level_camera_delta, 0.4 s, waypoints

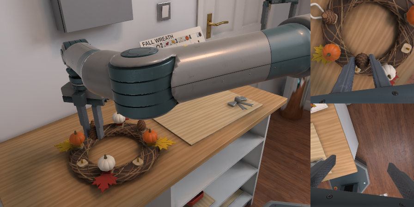R 552 295 1198, 1 100 0, 97 0 26, 128. L -214 458 648, 1 100 0, 96 -1 -28, 34. Base. Camera 576, -2 49 87, 100 5 0

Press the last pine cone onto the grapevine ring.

R500500500500500500500 L457533454500500501484 B500500500
